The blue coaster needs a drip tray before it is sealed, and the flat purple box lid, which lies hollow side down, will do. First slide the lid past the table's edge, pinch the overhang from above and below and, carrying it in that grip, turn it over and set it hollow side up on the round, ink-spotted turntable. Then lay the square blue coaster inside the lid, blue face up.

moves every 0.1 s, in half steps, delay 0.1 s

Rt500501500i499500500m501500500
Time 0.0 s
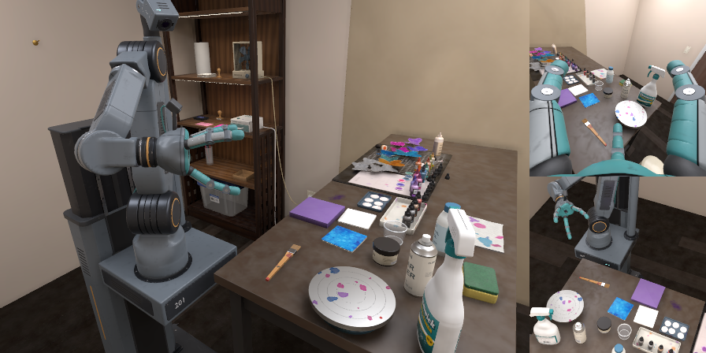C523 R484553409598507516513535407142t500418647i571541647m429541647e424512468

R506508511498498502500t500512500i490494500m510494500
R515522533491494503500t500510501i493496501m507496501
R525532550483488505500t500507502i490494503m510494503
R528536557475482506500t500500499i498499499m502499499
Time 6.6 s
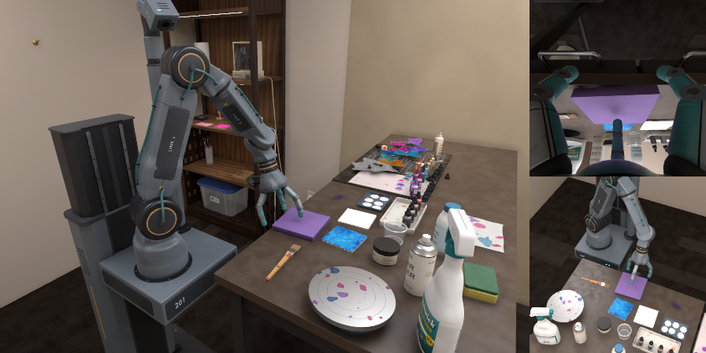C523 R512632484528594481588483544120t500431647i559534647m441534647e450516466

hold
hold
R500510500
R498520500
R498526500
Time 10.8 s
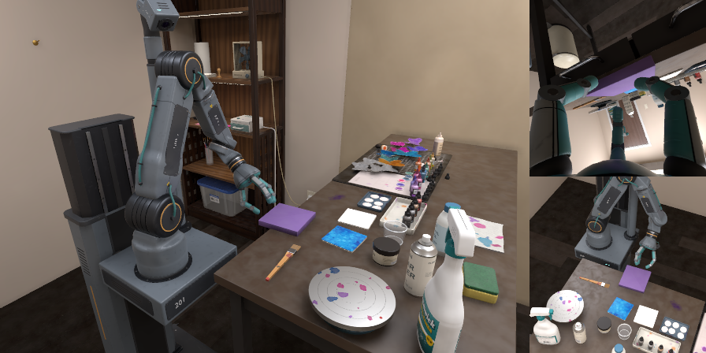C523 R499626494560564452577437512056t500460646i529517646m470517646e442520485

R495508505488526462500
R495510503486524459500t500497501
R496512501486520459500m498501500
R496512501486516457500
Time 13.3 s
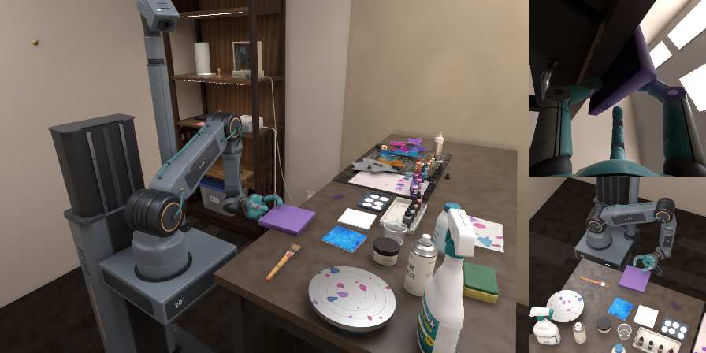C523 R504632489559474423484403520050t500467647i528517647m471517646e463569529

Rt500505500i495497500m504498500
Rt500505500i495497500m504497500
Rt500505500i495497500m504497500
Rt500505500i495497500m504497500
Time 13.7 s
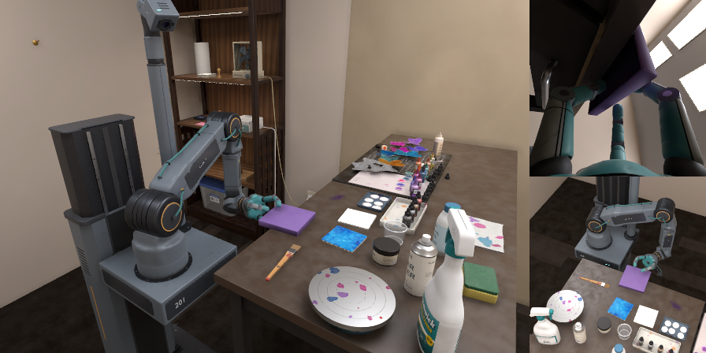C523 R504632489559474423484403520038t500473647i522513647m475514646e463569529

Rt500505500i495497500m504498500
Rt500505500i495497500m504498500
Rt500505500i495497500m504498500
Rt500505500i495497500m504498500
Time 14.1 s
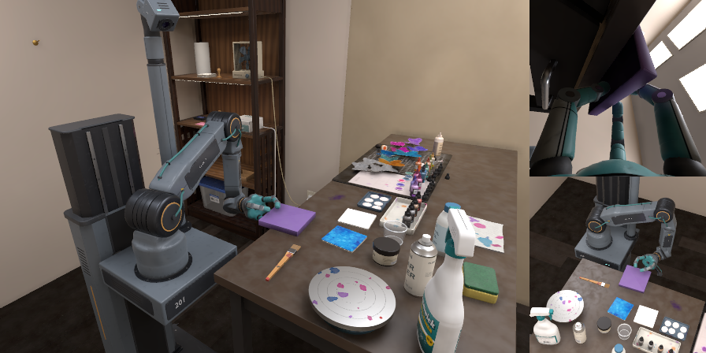C523 R504632489559474423484403520026t500479647i516510647m480512646e463569529

Rt500505500i495496499m504498500
Rt500505500i495496499m504498500
Rt500505500i495497500m504497500
Rt500505500i496498500m504497500
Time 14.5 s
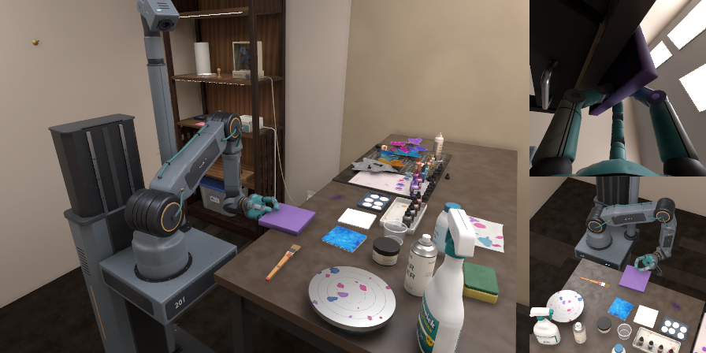C523 R504632489559474423484403520014t500485647i511506647m484509647e463569529

Rt500500499i495497500m504497500
Rt500499499i499499499m505498500
Rm505497500
Rm505497500
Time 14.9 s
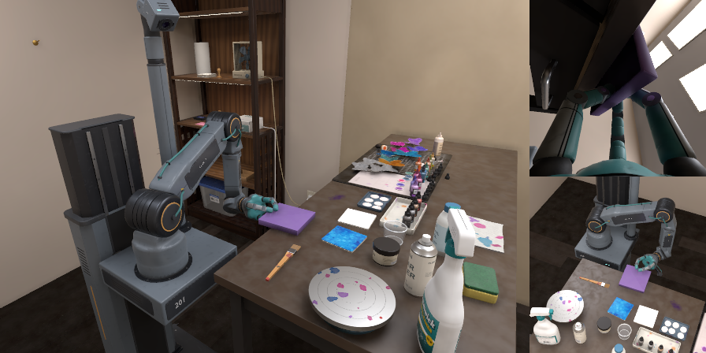C523 R504632489559474423484403520007t500486647i507505647m489506647e463569529

Rm505497500
Ri499499500m502499499
Rt500507497i492495495m508495494
Rt500513494i484491490m515491489
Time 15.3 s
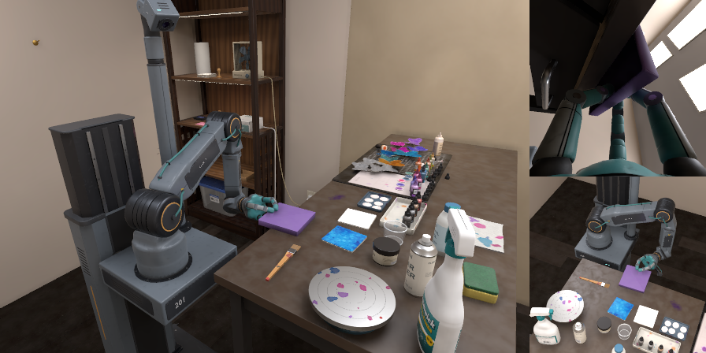C523 R504632489559474423484403520005t500486647i508505647m493504648e463569529

Rt500516491i480488485m519489485
Rt500515492i482489487m518489486
Ri482489487
Rm518489487
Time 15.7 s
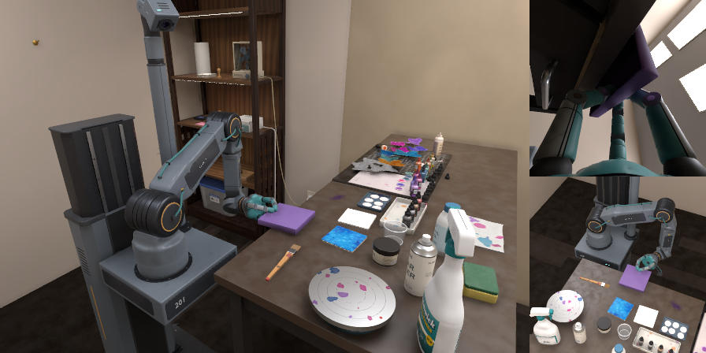C523 R504632489559474423484403520000t500488645i506503645m495503645e463569529

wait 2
R500480498
R502460498498500502500
R503440494492502511500
R505432491485504520500
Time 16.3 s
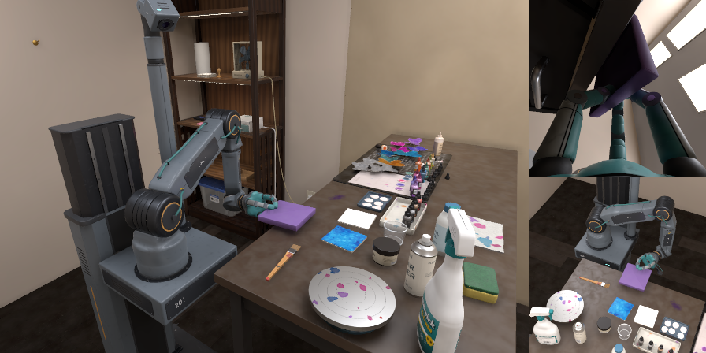C523 R505628490559474423485403521000t500488645i505503645m495503646e463567528

R508430487477504529500
R510434485474504535500
R513438482474504536500
R515442480474506536500
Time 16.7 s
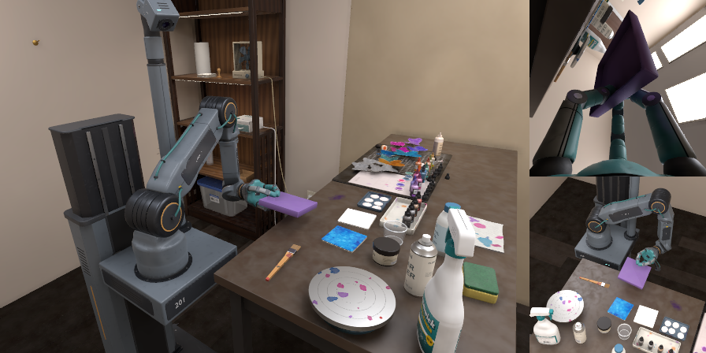C523 R506616488562476425503406533000t500488645i505503645m495503646e461555522

R518448476472506538500
R518452474472504538500
R521454471474504538500
R521456469474504536500
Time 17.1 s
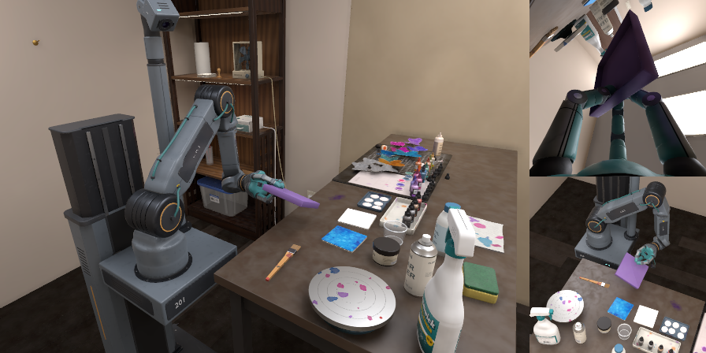C523 R510607484565478427526416548000t500488645i505503645m495503646e460545514

R523460467474506538500
R524464465474506538500
R524468463476506539500
R524470461476504539500
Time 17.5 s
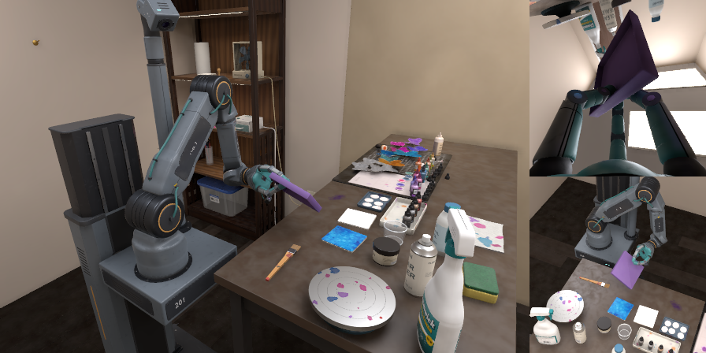C523 R514600478567483428546433559000t500488645i505503645m495503646e459537505

R524474459476504539500
R527476458476504539500
R527480456476506539500
R527480454478506539500
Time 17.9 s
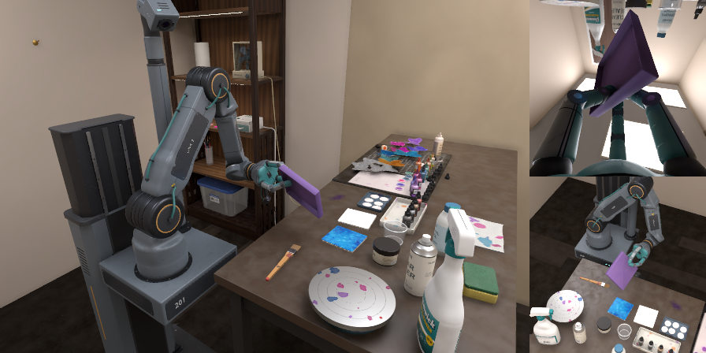C523 R518596472569488428561455565000t500488645i505503645m494503646e459530496

R525484453477506541500
R525486453477504541500
R526488451477504541500
R528490452478504539500
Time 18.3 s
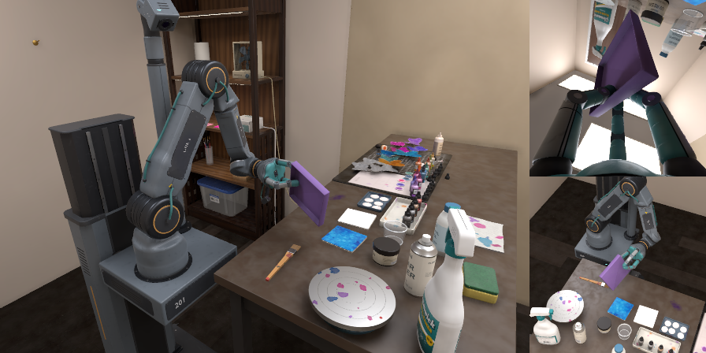C523 R523594463568495427571482568000t500488645i505503645m494503646e458525487

R526492449478506539500
R526496449477506541500
R524498447477506541500
R524500447479504541500
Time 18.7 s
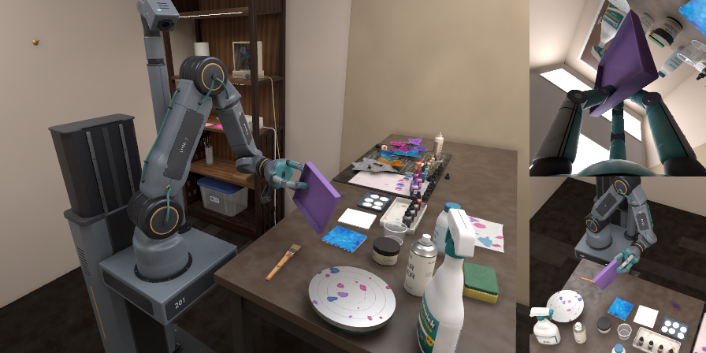C523 R528593455566502425575509566000t500488645i505503645m494503646e459522479

R524502449479504541500
R524504449479504541500
R522508449479506541500
R522510449479506541500
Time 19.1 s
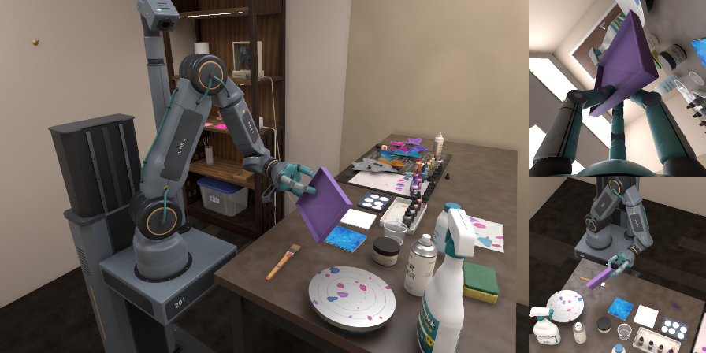C523 R532594446562508422571537561000t500488645i505503645m494503646e460521473

R522514451479506541500
R522516451481504542500
R520518450481504542500
R518520450481504542500
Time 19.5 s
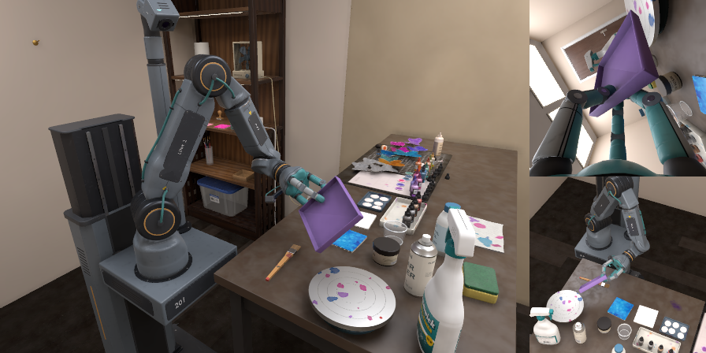C523 R536597437557514419560560552000t500488645i505503645m494503646e463521469

R517524454481506542500
R517526456481506542500
R517530458481504542500
R515532458481504542500
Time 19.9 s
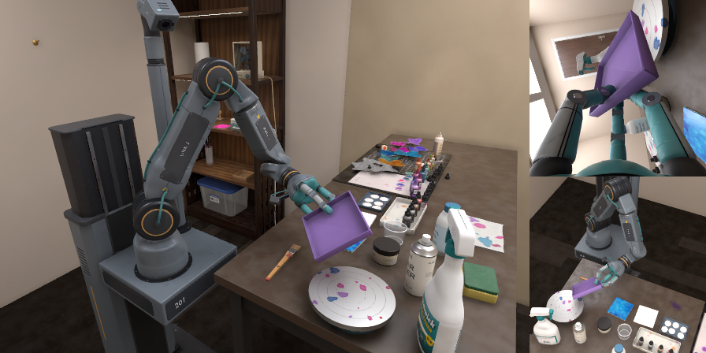C523 R539601429550518415543579543000t500488645i505503645m494503646e468523467

R514538460481504542500
R514540462481504542500
R514544464483506544500
R511548467483506544500
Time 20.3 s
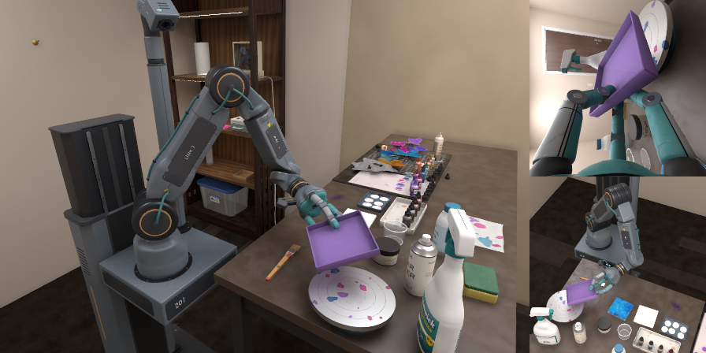C523 R542608422542520412522592532000t500488645i505503645m494503646e476527465

R511552469483504542500
R510554473486504536500
R508550477490502527500
R507544483493502517500
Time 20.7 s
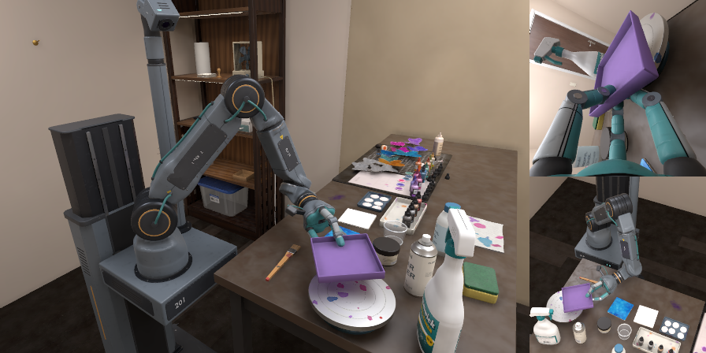C523 R544618417534522409499597523000t500488645i505503645m494503646e485534465

R503528490
hold
hold
hold
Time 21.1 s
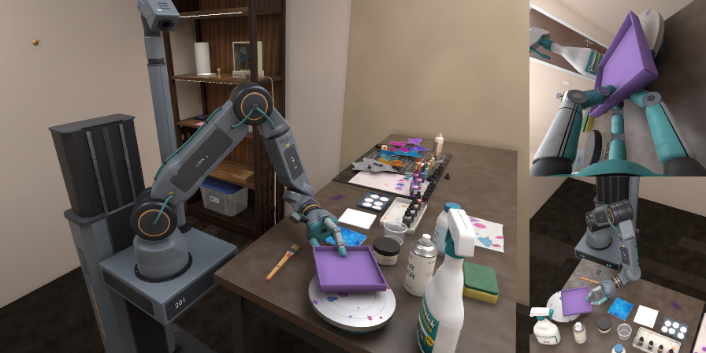C523 R545623415533521408494598520000t500488645i505503645m494503646e490538465

R498504498502500500500
R498508498
R498512498502502500500
R500512498502502500500
R500510498
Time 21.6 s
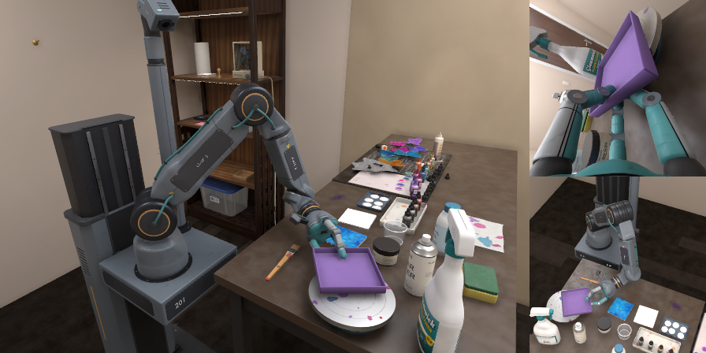C523 R544624415532522408493598521000t500488645i505503645m494503646e491539465

R498508498
R498506500
hold
hold
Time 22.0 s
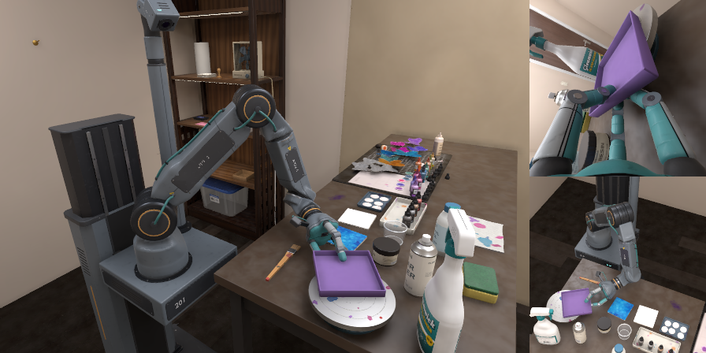C523 R545626415532523408493597522000t500488645i505503645m494503646e492540465

R498498498
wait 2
Rt500505496i492495493m508495493
Rt500487500i512507500m488507500
Rt500479501i524514501m476514501
Rt500478501i526515502m474515502
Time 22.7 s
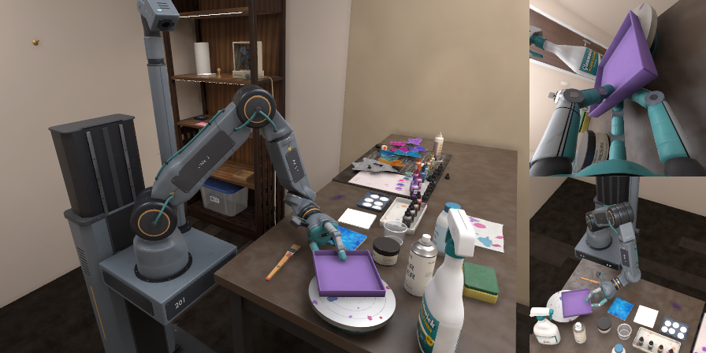C523 R545626415532523408493597522011t500482645i509506644m490506644e492540465

Rt500484501
hold
hold
hold
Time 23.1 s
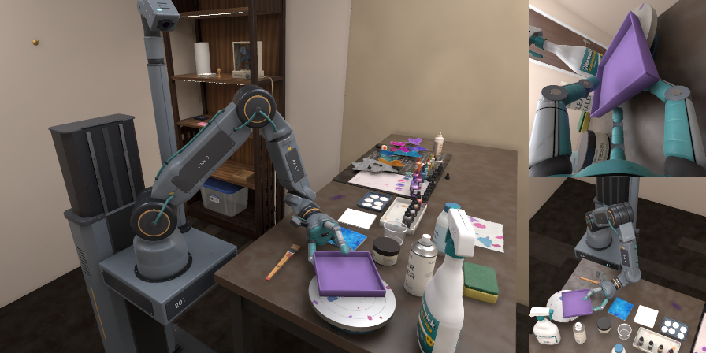C523 R545626415532523408493597522059t500462647i532519646m468519647e492540465

hold
R498498502500502500500
R500498512500508500500
R502498525500518500500
R503498535500528500500
R504496539502536500500
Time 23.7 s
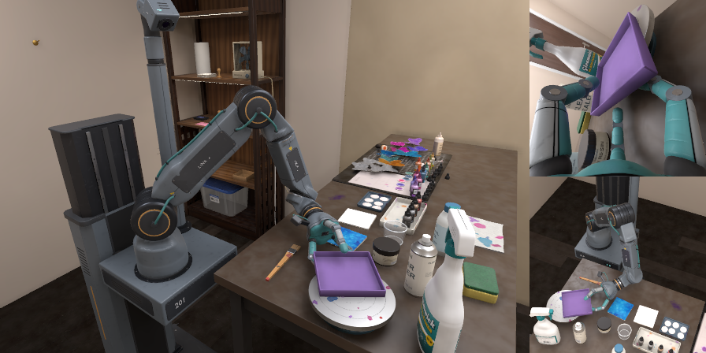C523 R545626417528523407494597522060t500462647i533519646m467519647e493542466

R502490537506540501500
R504482529512538502500
R502466514522530501500
R501456496530520501500
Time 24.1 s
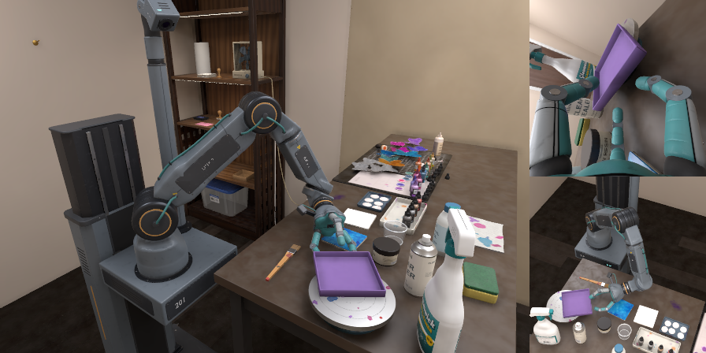C523 R545625424506526404499597526060t500462647i533519646m467519647e496546470

R498458473534510501500
R497472455534504501500
R497484443530500501500
R497492439529500498500
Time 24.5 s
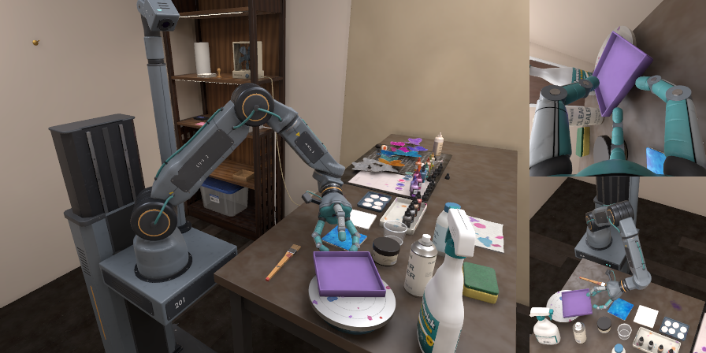C523 R545619421497543410501590543060t500462647i533519646m467519647e490538464

R497496441518500499500
R499498443510500500500
R497498453
R498498461
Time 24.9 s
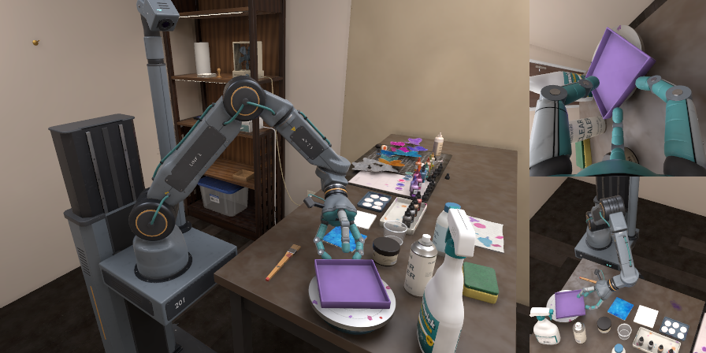C523 R545619411497555416501584555060t500462647i533519646m467519646e487534456

R497498477
R498498488
hold
hold
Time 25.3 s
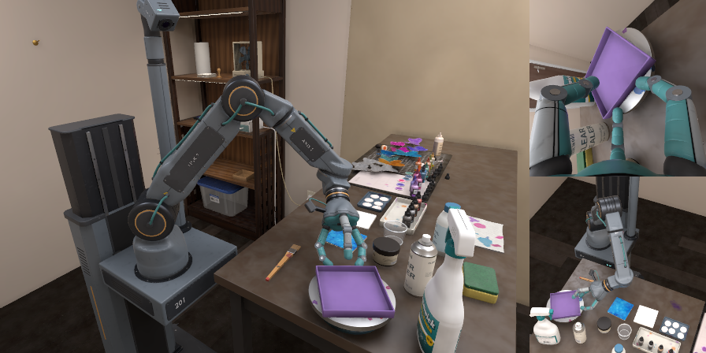C523 R545619406497555416501584555060t500462647i533519646m467519646e486533453

hold
hold
R500484514502502498500t500491500i509505500m491505500
R501470531509504497500t500479500i519511500m481511500
R502464543517512493500t500469500i528516500m472516500
